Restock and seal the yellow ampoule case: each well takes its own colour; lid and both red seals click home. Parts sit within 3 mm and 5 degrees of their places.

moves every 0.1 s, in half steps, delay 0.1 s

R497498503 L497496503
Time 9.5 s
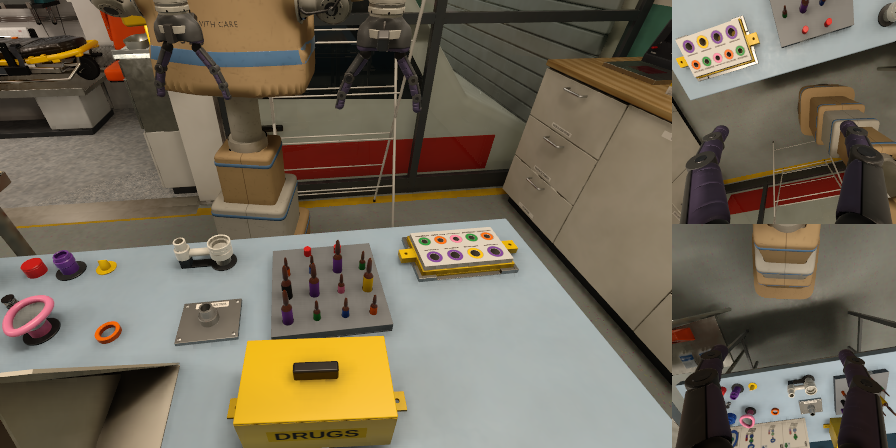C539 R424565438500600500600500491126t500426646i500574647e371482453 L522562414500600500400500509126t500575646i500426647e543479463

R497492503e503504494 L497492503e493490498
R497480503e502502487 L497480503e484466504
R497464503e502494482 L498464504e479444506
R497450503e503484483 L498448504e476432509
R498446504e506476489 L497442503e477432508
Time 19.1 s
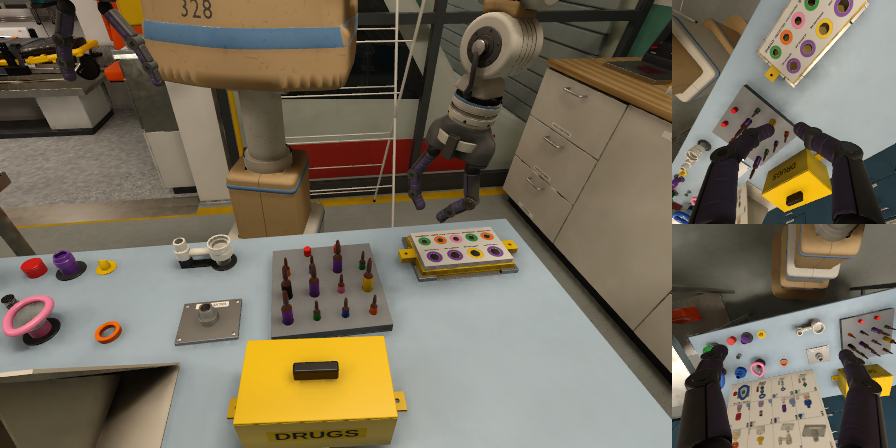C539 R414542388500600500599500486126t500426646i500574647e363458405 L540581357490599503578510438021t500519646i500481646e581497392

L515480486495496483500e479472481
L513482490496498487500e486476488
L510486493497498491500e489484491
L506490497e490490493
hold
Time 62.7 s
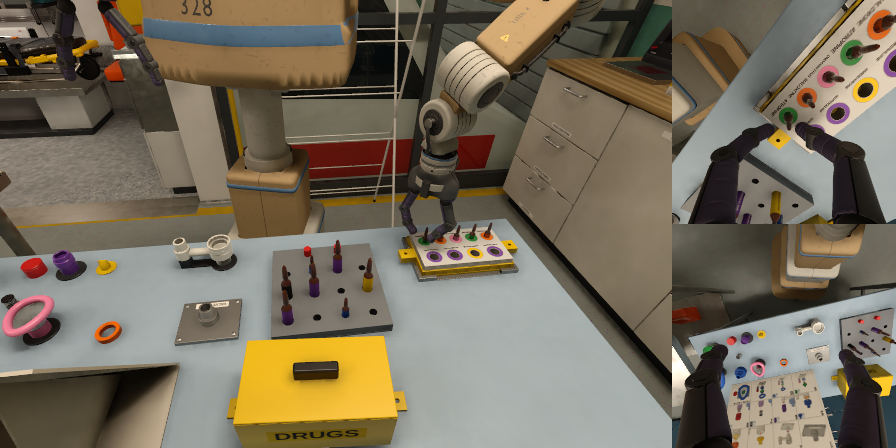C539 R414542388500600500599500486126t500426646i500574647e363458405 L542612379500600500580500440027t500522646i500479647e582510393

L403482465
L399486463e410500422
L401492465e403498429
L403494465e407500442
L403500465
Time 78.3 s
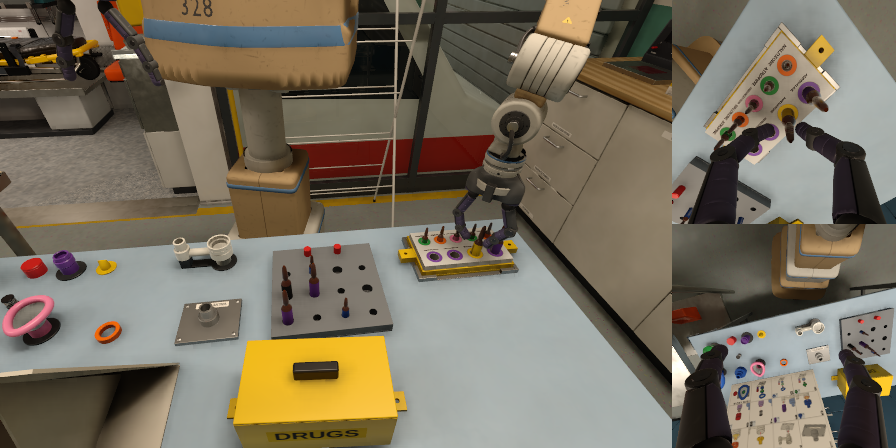C539 R414542388500600500599500486126t500426646i500574647e363458405 L567607372500600500580500440027t500523646i500479647e591506407

L395480470
L393490469
L396496472
L397498473
L395500470
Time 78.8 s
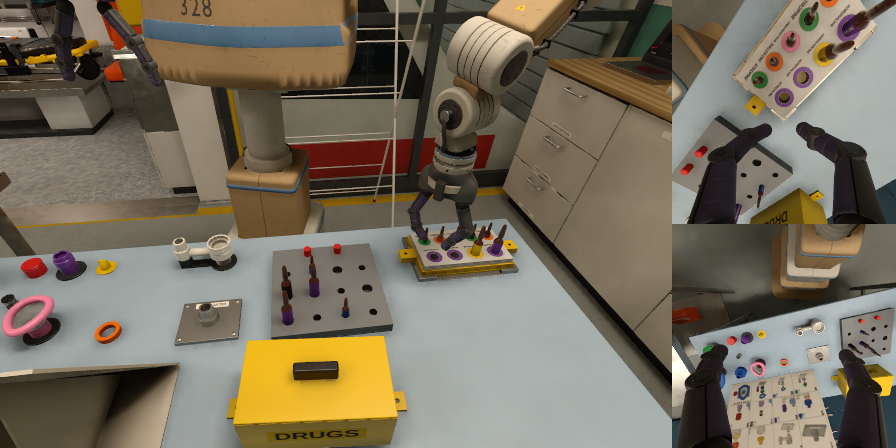C539 R414542388500600500599500486126t500426646i500574647e363458405 L541605363500600500580500440028t500522646i500478647e576506386

L395502470e417504433
L395504470e413504440
L396504472
L397506473
L396508472
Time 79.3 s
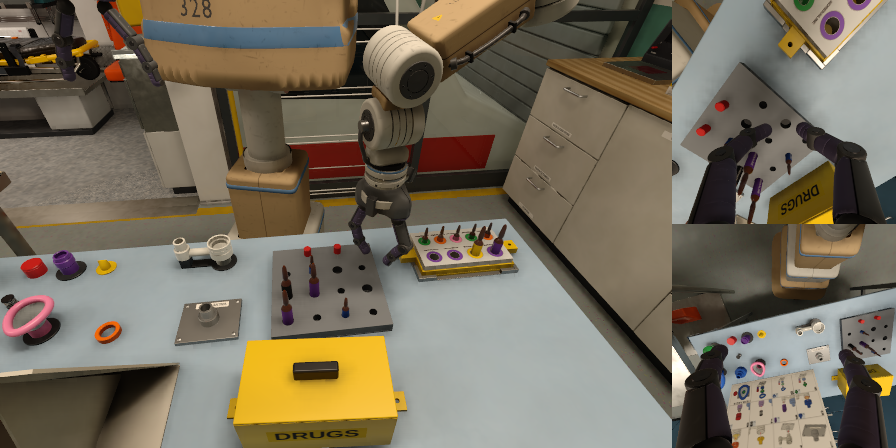C539 R414542388500600500599500486126t500426646i500574647e363458405 L514606355500600500580500440028t500522646i500478647e553508371

L399512472
L407518475
L435528484
L469534493
L492524500
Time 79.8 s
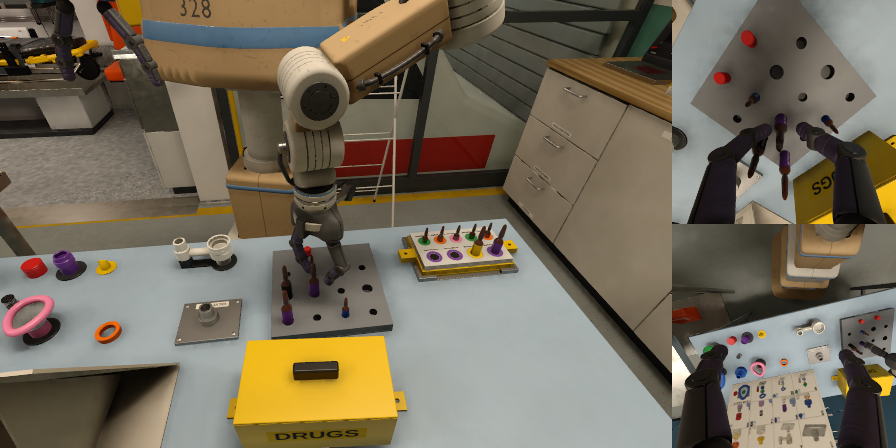C539 R414542388500600500599500486126t500426646i500574647e364458405 L494611348500600501580500440028t500522646i500478647e535513367

L501508501
hold
hold
L500498503t500496500i500505500
L500500503
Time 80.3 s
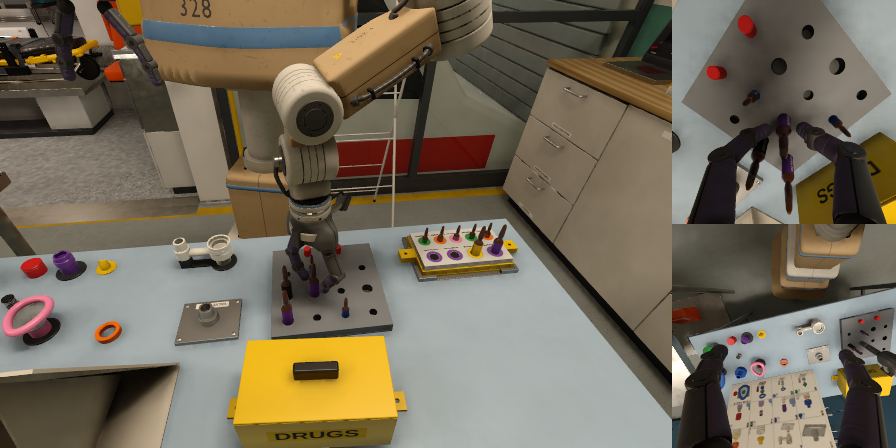C539 R414542388500600500599500486126t500426646i500574647e363458405 L493614348500600500580500440027t500522646i500478647e534515367

Lt500496500i500505500
L501498501t500496500i500506500
Lt500496500i500506500
Lt500496501i500506500
Lt500498499i500505498
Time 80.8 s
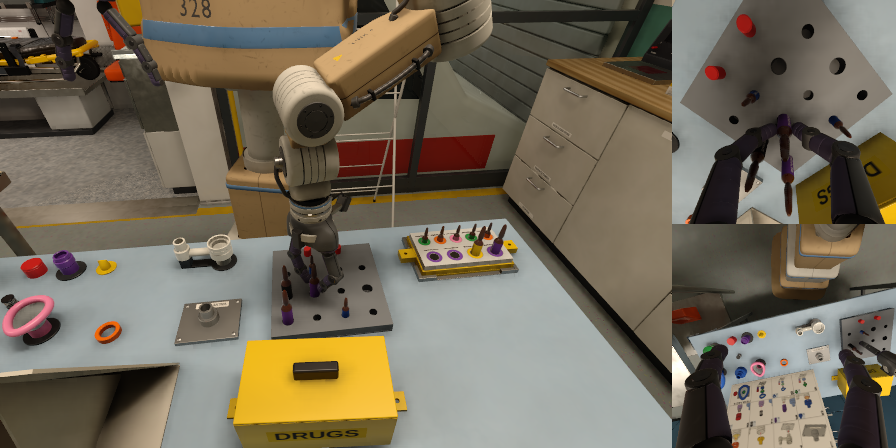C539 R414542388500600500599500486126t500426646i500574647e363458405 L493615348500600500580500440015t500516646i500485647e534516367

L500494503t500494497i500511495
L500474503t500490495i500516492
L503450503t500489495
L515430508t500488495i500516493e523452498
L535422514t500489496
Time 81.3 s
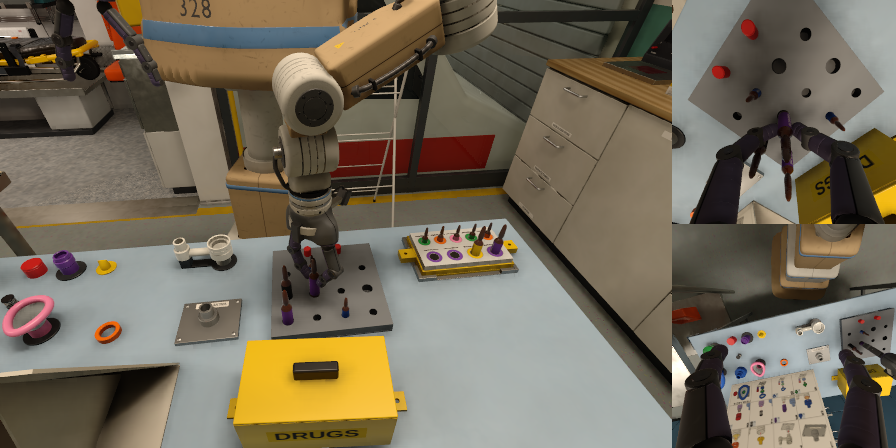C539 R414542388500600500599500486126t500426646i500574647e363458405 L493608348500600500580500440012t500516645i500487646e537510367

L562436524
L584462531
L597484535500500500500
L604498537t500491497i500513495
L601504537t500494498i500508497
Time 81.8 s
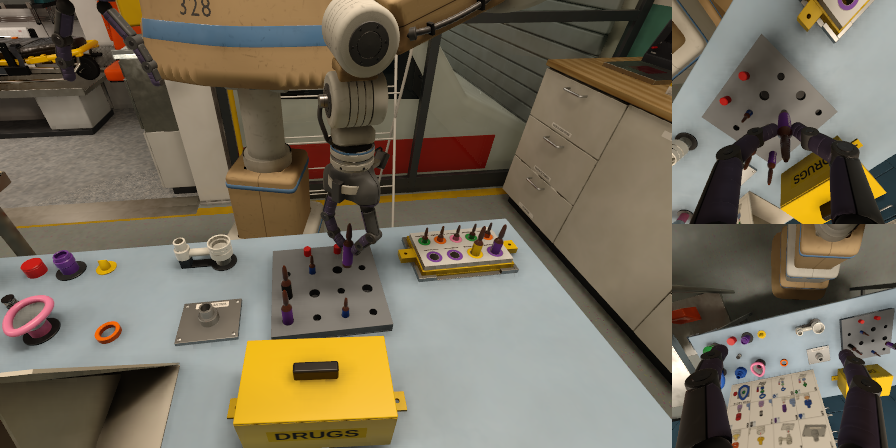C539 R414542388500600500599500486126t500426646i500574647e363458405 L512597355500600499580500440012t500516646i500487646e559504374

L601506537t500495499i500507498
L599506535t500495498e576496554
L601506537
L598504537
L598506537
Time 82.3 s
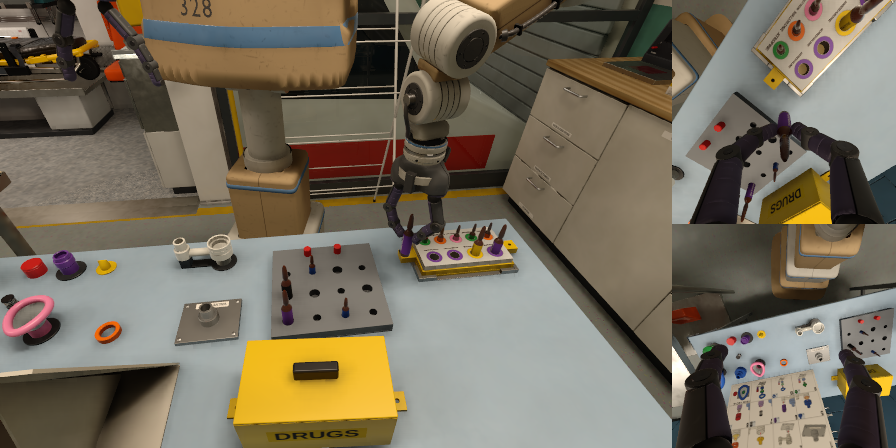C539 R414542388500600500599500486126t500426646i500574647e363458405 L539600364499600500580500440013t500516646i500486647e580504391

L595510534
L588518532
L562526524
L532530514
L511520506
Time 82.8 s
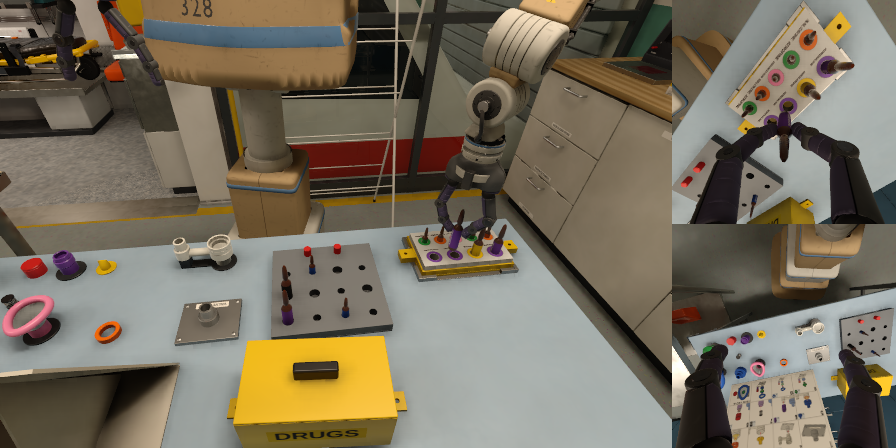C539 R414542388500600500599500486126t500426646i500574647e363458405 L560605371499600500580500440013t500516646i500486647e590506405

hold
hold
hold
hold
hold
hold
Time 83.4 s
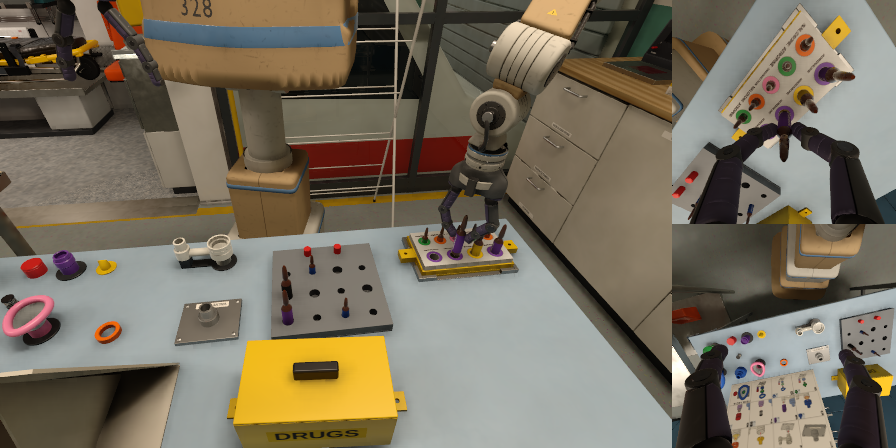C539 R414542388500600500599500486126t500426646i500574647e363458405 L561607372500600500580500440013t500516646i500486647e590507405

L496496501
hold
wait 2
L498498504
L497500503
L497502503
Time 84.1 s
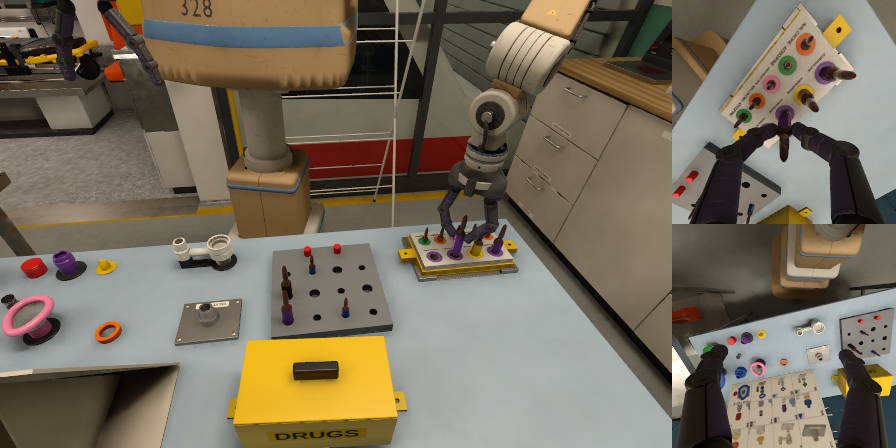C539 R414542388500600500599500486126t500426646i500574647e363458405 L560607372500600500580500440013t500516646i500486647e590507405

L499504501
L500506503
L500508503
L497508503
L497508503
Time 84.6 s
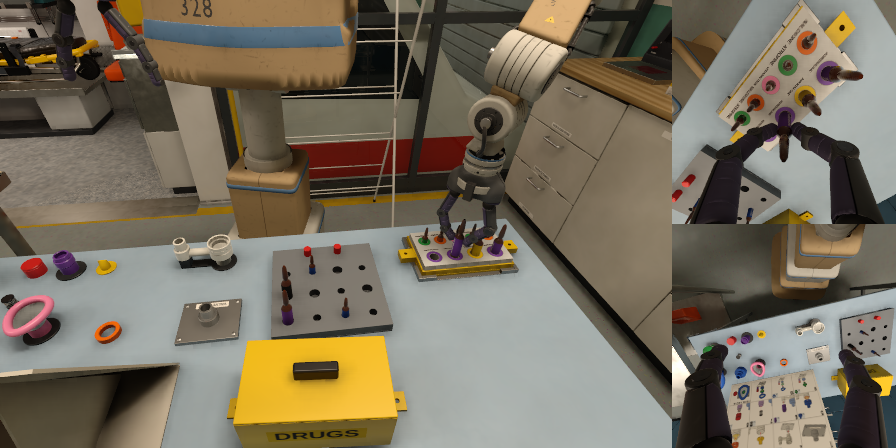C539 R414542388500600500599500486126t500426646i500574647e363458405 L560610372500600500580500440013t500516646i500486647e589508404

L499506501
L499506501
L497508503
L498508504
L500506503
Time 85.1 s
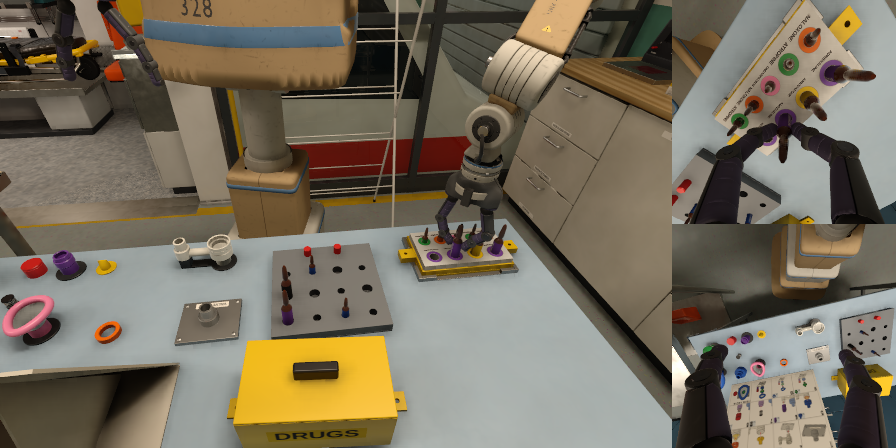C539 R414542388500600500599500486126t500426646i500574647e363458405 L560613372500600500580500440013t500516646i500486647e589509403

L499506501
L499506501
hold
hold
L497496503
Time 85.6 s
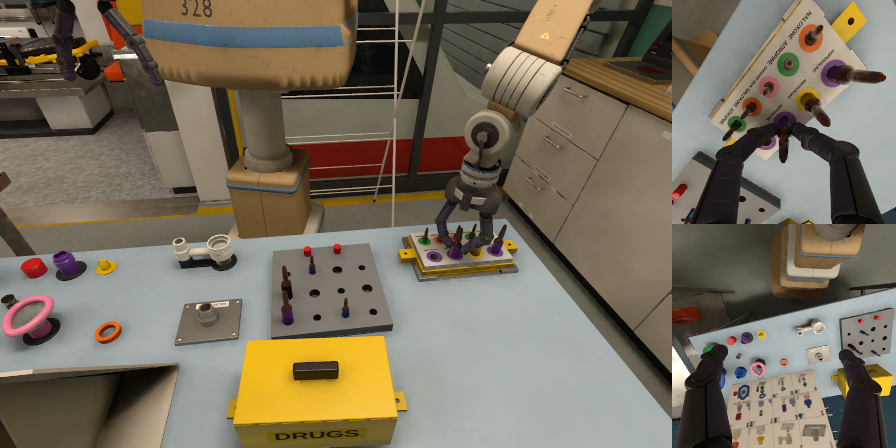C539 R414542388500600500599500486126t500426646i500574647e363458405 L560614371500600500580500440013t500516646i500486647e588509403

hold
Lt500498499i500504498
Lt500499500i500501500
L499494501t500502500i500498500
L499492501t500504500i500496500
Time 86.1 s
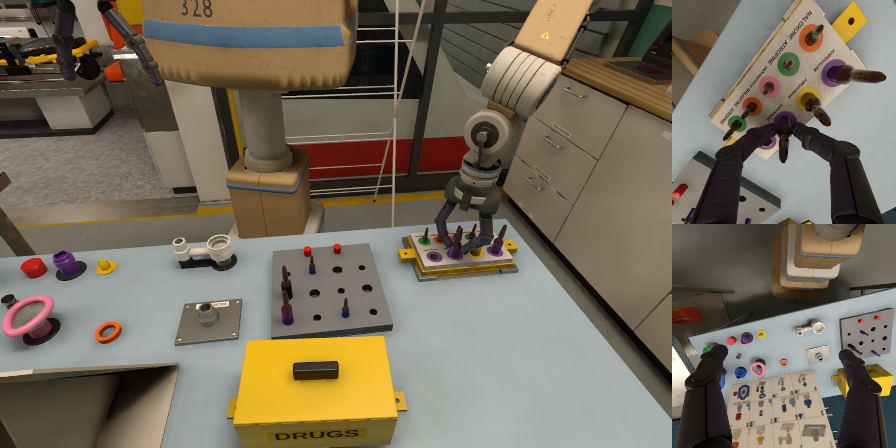C539 R414542388500600500599500486126t500426646i500574647e363458405 L560614371500600500580500440016t500517646i500485647e588509403

L496476501t500507500i500492500
L489448500t500505500
L468436489t500502500i500496499e493472484
L437446474e470480451
L411464458e448488422
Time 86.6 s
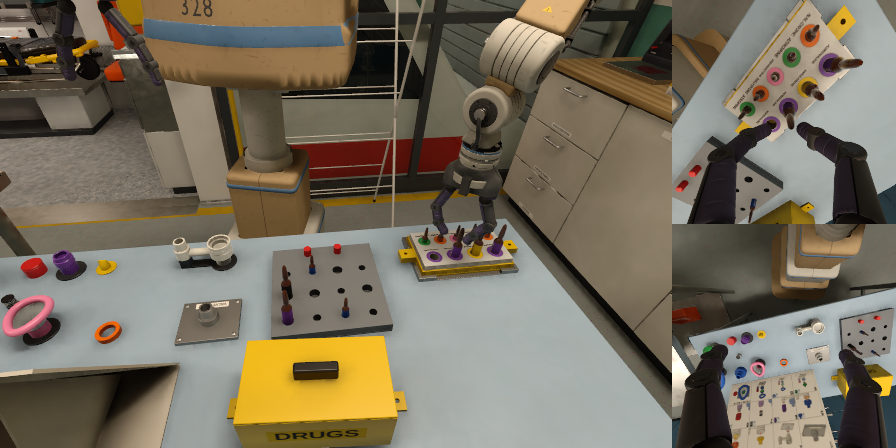C539 R414542388500600500599500486126t500426646i500574647e363458405 L554603369500600499580500440028t500523646i500478646e587505400

L397480455e432494410
L395488453
L397490455
L397490455
L398490456
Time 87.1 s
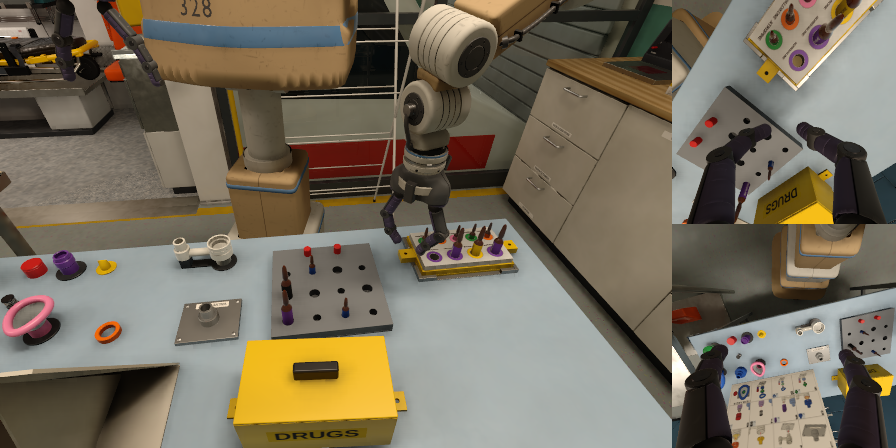C539 R414542388500600500599500486126t500426646i500574647e363458405 L528600356500600500580500440028t500523646i500478646e568504379

L395490453
L397490455
L398490456
L398490456
L397492455e386498476
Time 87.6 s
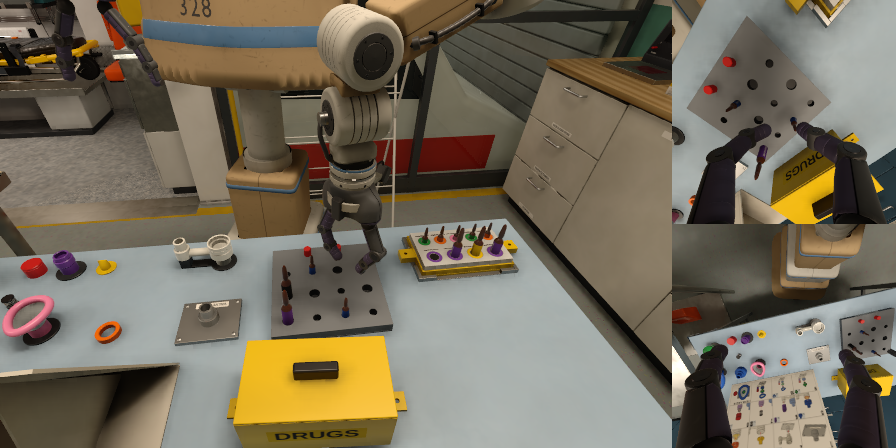C539 R414542388500600500599500486126t500426646i500574647e363458405 L502599343500600500580500440028t500523646i500478646e542505367

L399498455
L413520461
L439558473
L468576486
L487572495
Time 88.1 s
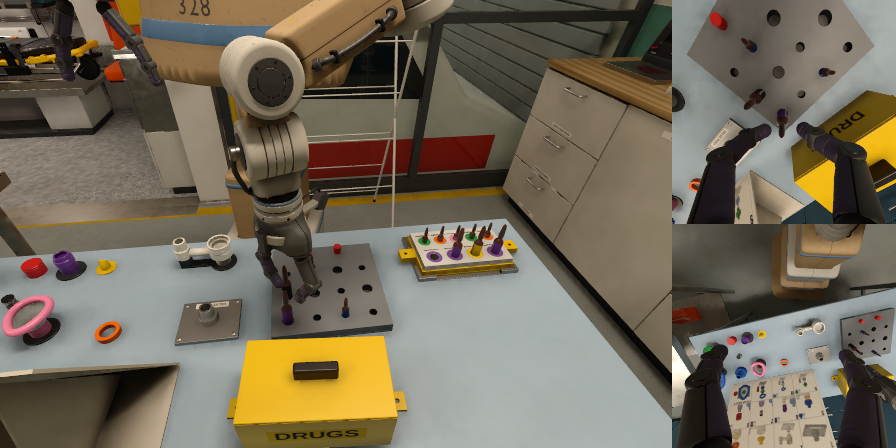C539 R413542388500600500599500486126t500426646i500574647e364458405 L483606334500600501580500440028t500523646i500478646e520509366

L500544500
L504520502
hold
hold
hold
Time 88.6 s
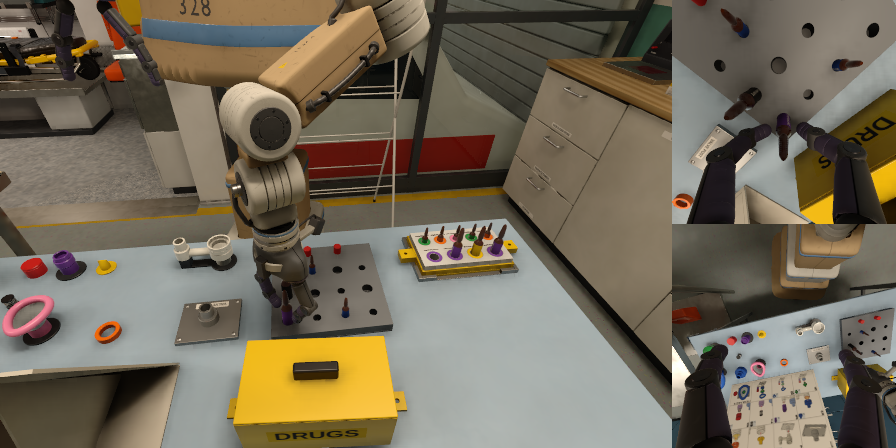C539 R414542388500600500599500486126t500426646i500574647e363458405 L483615333500600500580500440028t500523646i500478646e515517367

hold
hold
L504498504
hold
L503496506
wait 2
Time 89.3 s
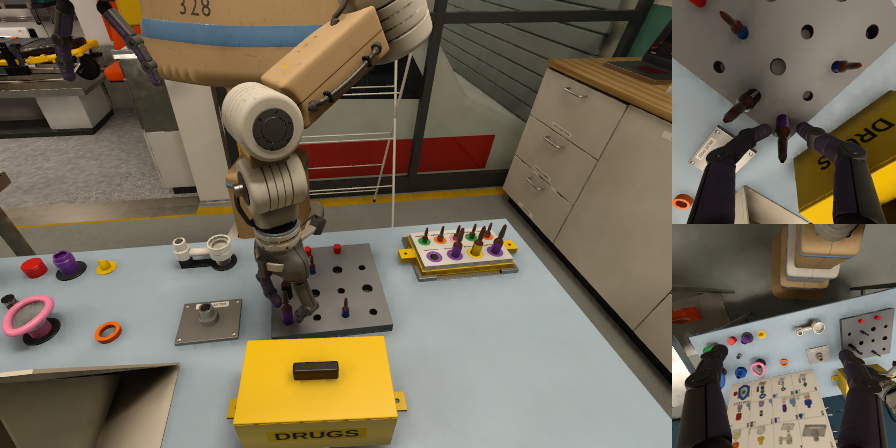C539 R414542388500600500599500486126t500426646i500574647e363458405 L483615334500600500580500440028t500523646i500478646e516517367

L500496503t500496500i500504500
L498496504
Lt500496500i500504500
Lt500496500i500504500
Lt500496500i500504500
Lt500496500i500504500
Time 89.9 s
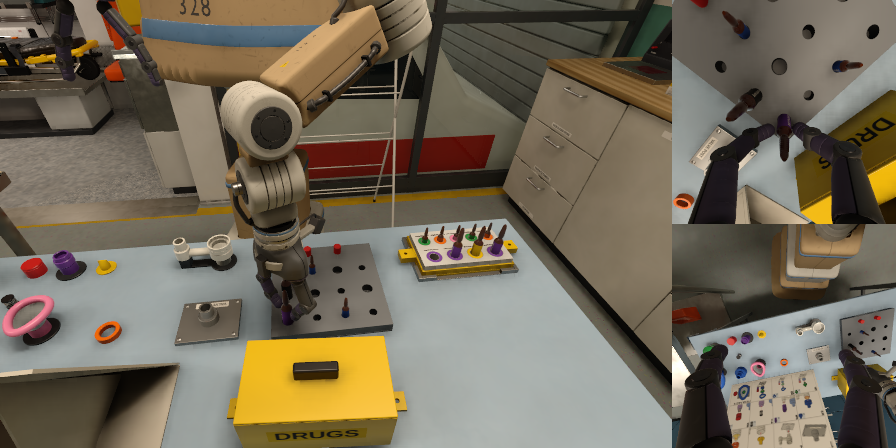C539 R414542388500600500599500486126t500426646i500574647e363458405 L483615334500600500580500440019t500518646i500482646e516516367

Lt500496500i500504500
L500492503t500498499i500504499
L501472504t500494497i500510496
L503446506t500490495i500516493
L514420509
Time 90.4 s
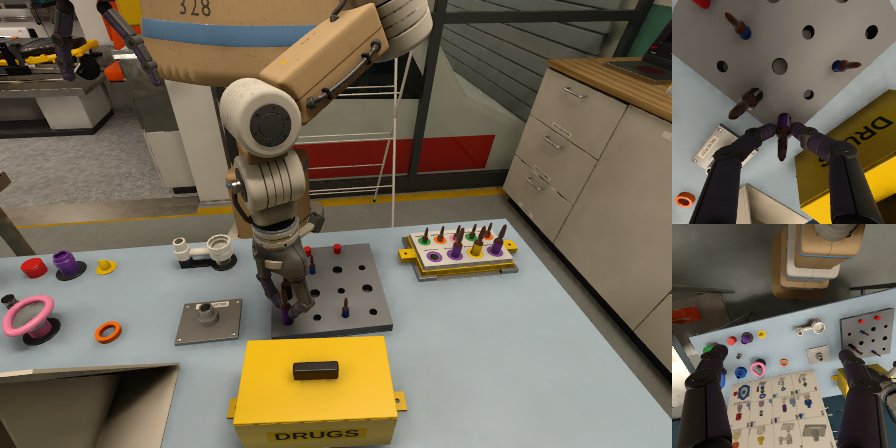C539 R414542388500600500599500486126t500426646i500574647e363458405 L483611334500600500580500439013t500514645i500485646e518513366

L529410516t500490496
L560434534i500515494
L586466548e602470506
L602494555
L606504557
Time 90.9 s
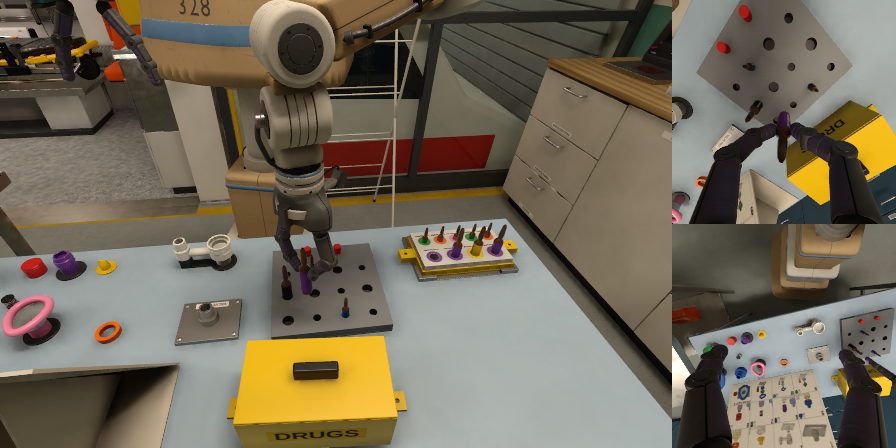C539 R413542388500600500599500486126t500426646i500574647e363458405 L493597340500600499580499440012t500514645i500485646e534504366

L604506558
L600506557
L603506557
L603506557
L600504557
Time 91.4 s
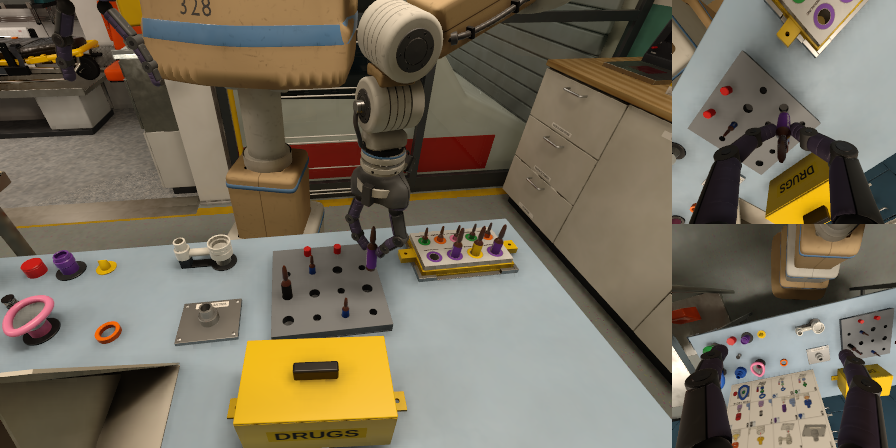C539 R414542388500600500599500486126t500426646i500574647e363458405 L522599355500600499580500440012t500514645i500485646e567504379

L603506557
L598508554
L589514551
L565526537
L535534522
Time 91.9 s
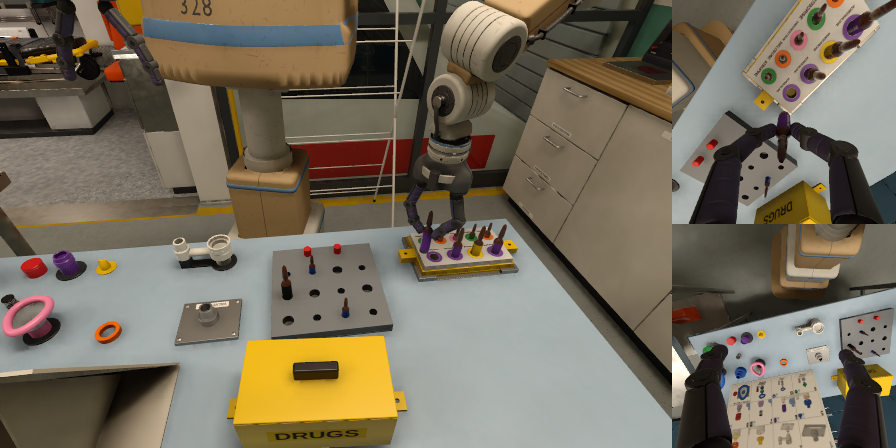C539 R414542388500600500599500486126t500426646i500574647e363458405 L548602369500600500580500440012t500514645i500485646e585506397

L510524507
hold
hold
hold
hold
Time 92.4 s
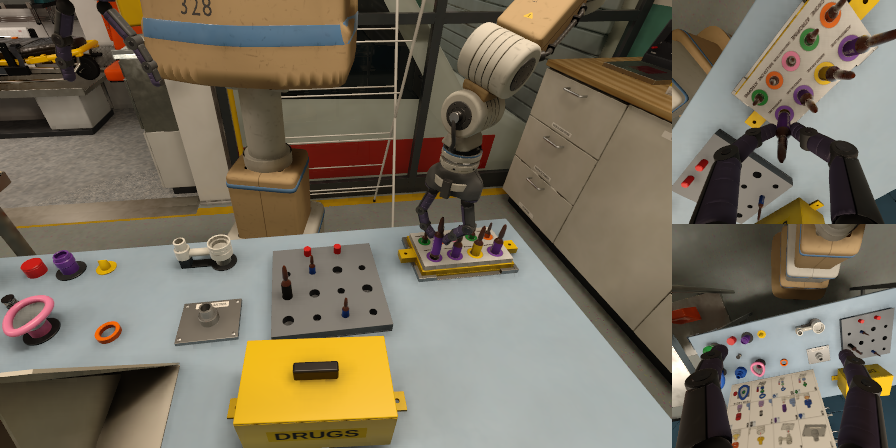C539 R414542388500600500599500486126t500426646i500574647e363458405 L550607370500600500580500440012t500514645i500485646e586508398

hold
L496496501
L494496500
Le493494490
hold
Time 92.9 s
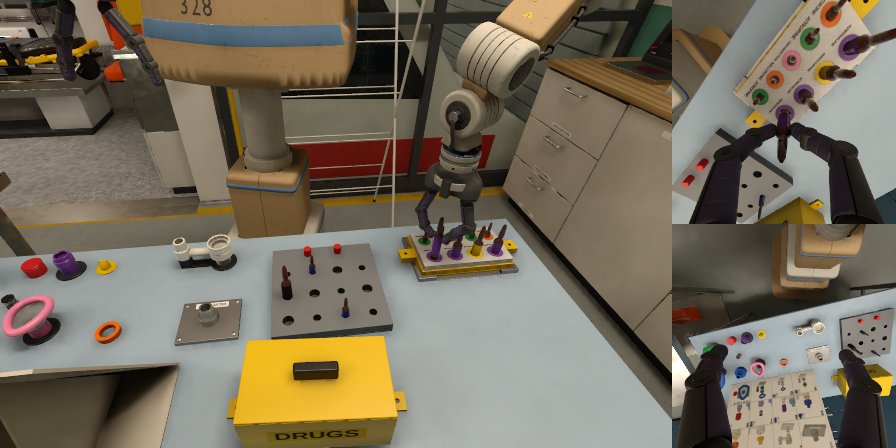C539 R414542388500600500599500486126t500426646i500574647e363458405 L550607370500600500580500440012t500514645i500485646e585508398

hold
hold
L500498503
L500500503
L501502504
L500504503
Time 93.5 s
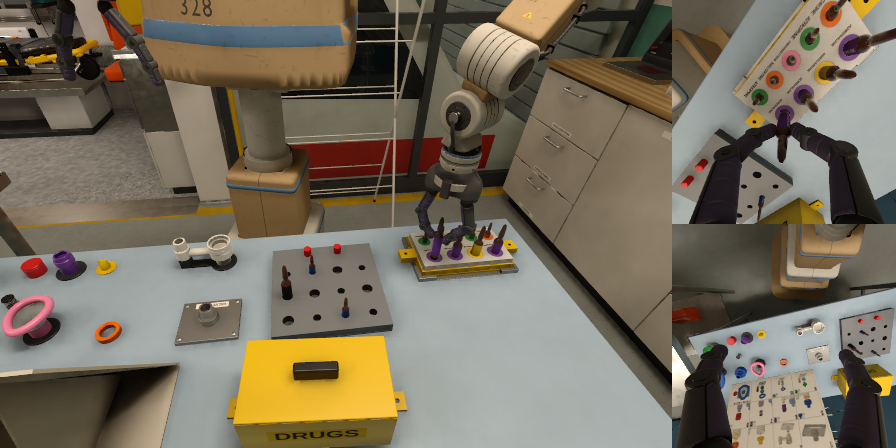C539 R414542388500600500599500486126t500426646i500574647e363458405 L550607370500600500580500440012t500514645i500485646e585507397

L500506503
L497508503
L497508503
L497508503
L500508503
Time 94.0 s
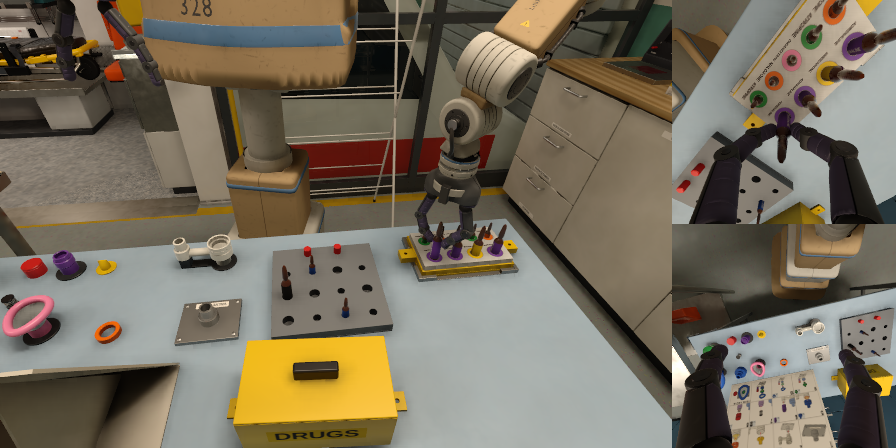C539 R414542388500600500599500486126t500426646i500574647e363458405 L550610370500600500580500440012t500514645i500485646e585508397

L500508503
L499508501
L497506503
L497506503
L500508503
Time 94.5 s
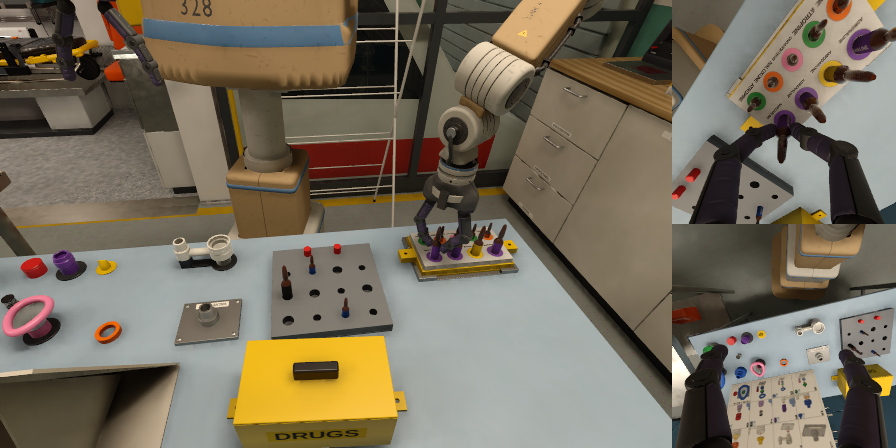C539 R414542388500600500599500486126t500426646i500574647e363458405 L550613370500600500580500440012t500514645i500485646e584509396

L500506503
hold
hold
Lt500493498i500512496
L497494503t500498499i500504498
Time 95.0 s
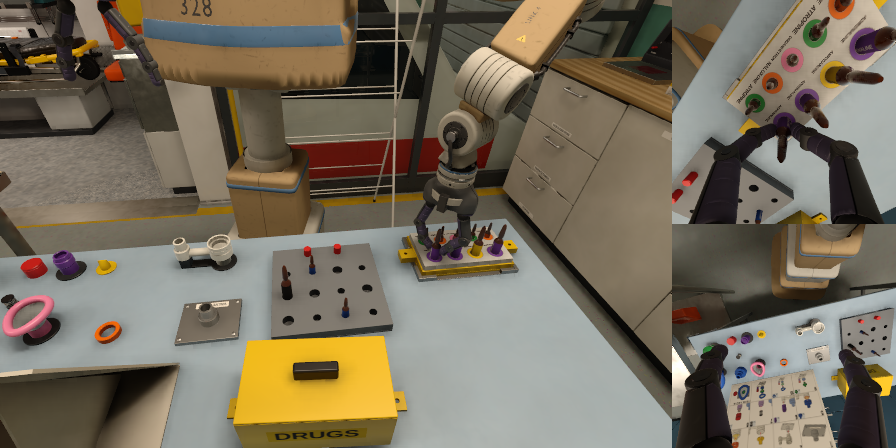C539 R414542388500600500599500486126t500426646i500574647e363458405 L550614370500600500580500440012t500514645i500485646e584510396

Lt500501500i500499500
L497490500t500503500i500497500
L495470486500506500500t500504500i500495500
L491450467500512500500t500506500i500494500
L486444442501520499500i500496500
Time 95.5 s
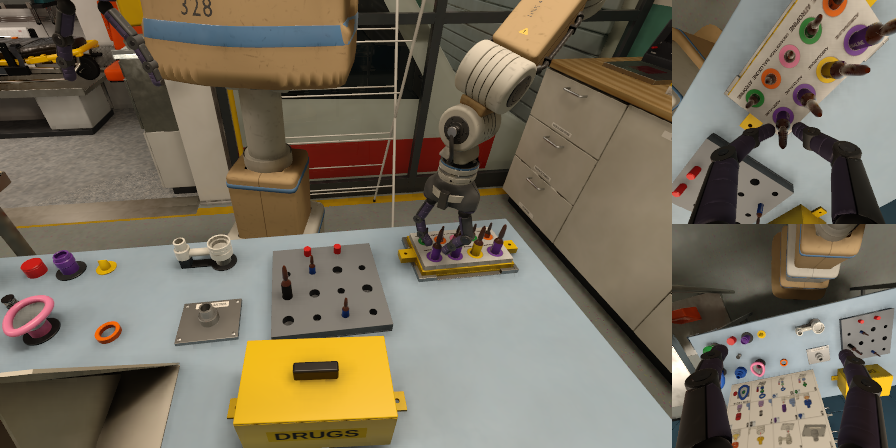C539 R414542388500600500599500486126t500426646i500574647e363458405 L550609367500600500577500436023t500519646i500480646e584508395

L481448422501526499500
L477452412500530500500
L477452406499532499500e445474445
L477456406499532499500e439470442
L477458406499530499500
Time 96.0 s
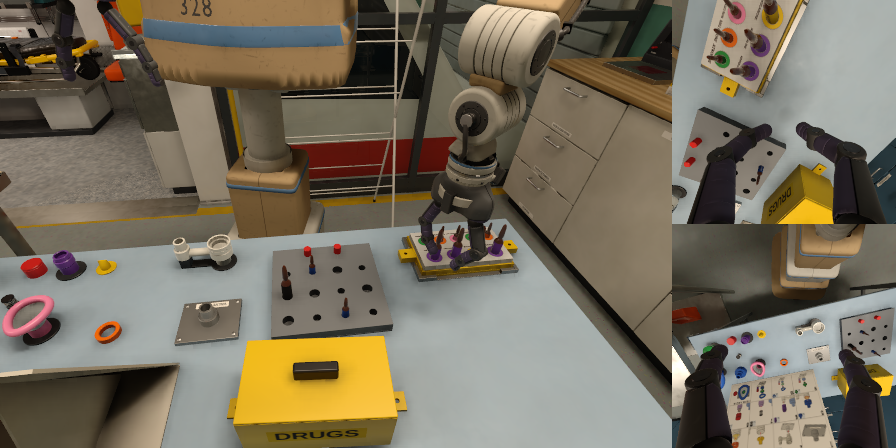C539 R414542388500600500599500486126t500426646i500574647e363458405 L545597344500600500558500418027t500522646i500478646e572501382

L479462407500530500500
L478466410500530500500
L482480426499524499500
L486494447499518499500
L492500474497510500500
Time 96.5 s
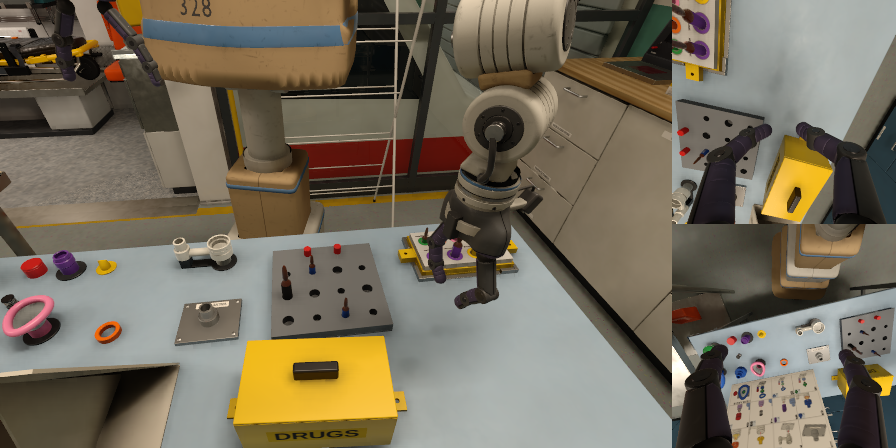C539 R414542388500600500599500486126t500426646i500574647e363458405 L540591322500600501538501407027t500522646i500478646e552499371

hold
hold
L500496503
hold
hold
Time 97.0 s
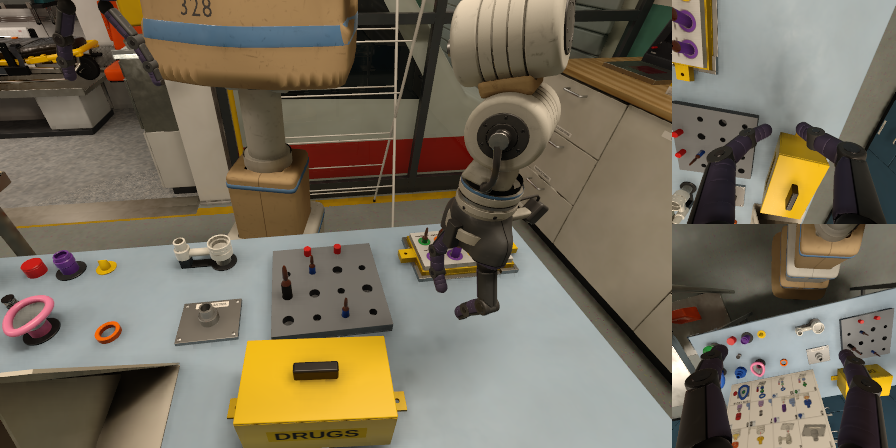C539 R414542388500600500599500486126t500426646i500574647e363458405 L540591321500600500536500407027t500522646i500478646e551500370

hold
hold
L500496506
L500496508
hold
hold
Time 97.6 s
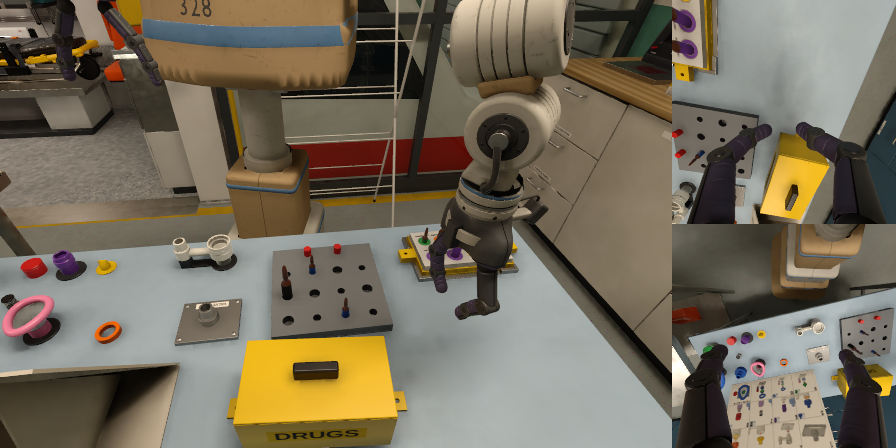C539 R414542388500600500599500486126t500426646i500574647e363458405 L540591321500600500536500407027t500522646i500478646e552500371

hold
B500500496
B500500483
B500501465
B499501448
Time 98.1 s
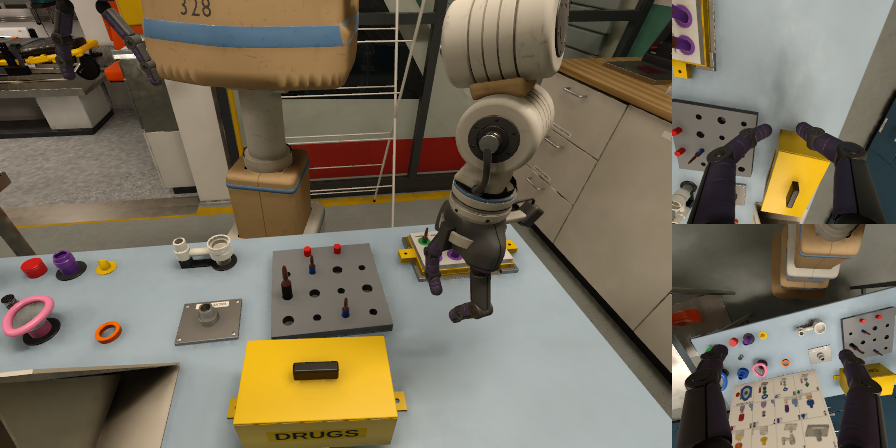C539 R411542390500600500598501481126t500426646i500574647e361458409 L534592318499600500532500405027t500522646i500478646e548500366

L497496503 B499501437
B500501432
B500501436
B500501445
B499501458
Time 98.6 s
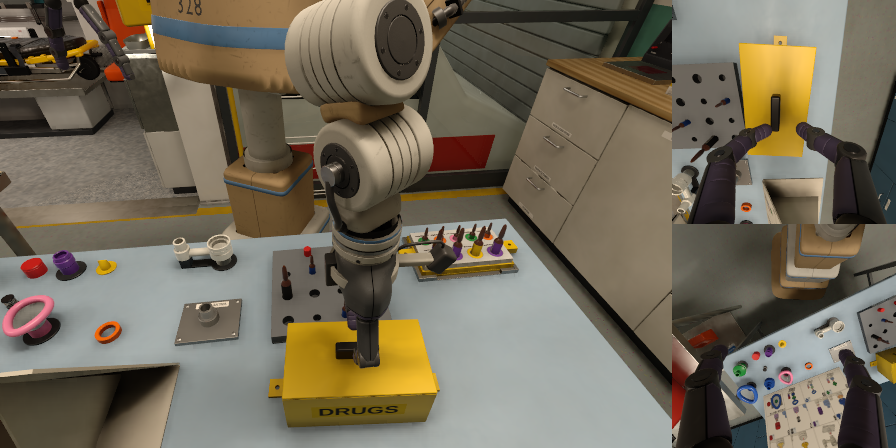C539 R398542402500600500592500460126t500426646i500574647e354458431 L503591304500600500510500401027t500522646i500478646e527500348

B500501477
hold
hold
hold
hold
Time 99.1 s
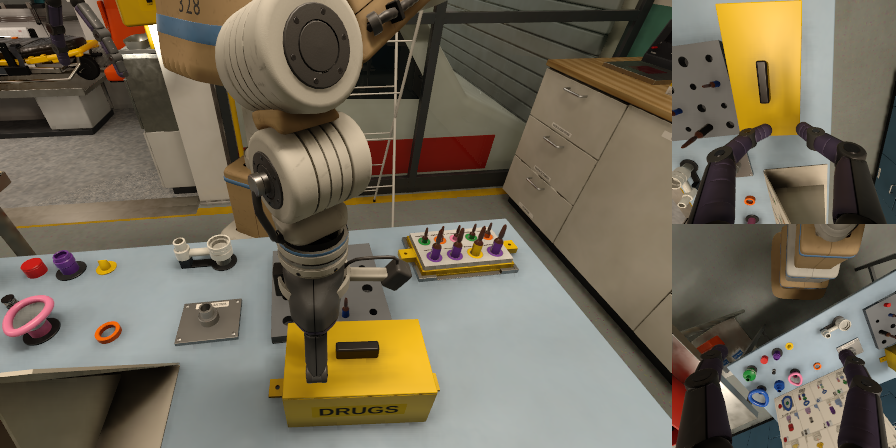C539 R397542404500600500590500456126t500426646i500574647e354458435 L497592302500600500506500400027t500522646i500478646e523500345

hold
L519496518
L543496531
L557500537499502499500
L556508536
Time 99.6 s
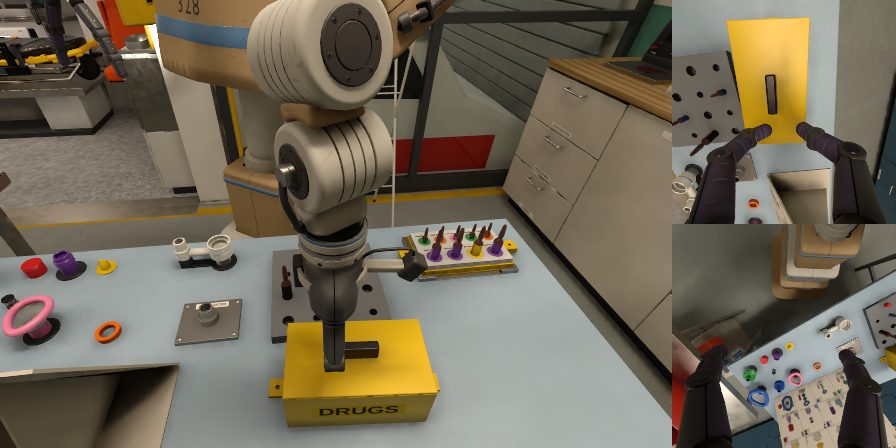C539 R397542404500600500590500456126t500426646i500574647e354458435 L504592306500600500506500400027t500522646i500478646e533499347

L537526525
L515540513
L501544507
L498538504
L500522503
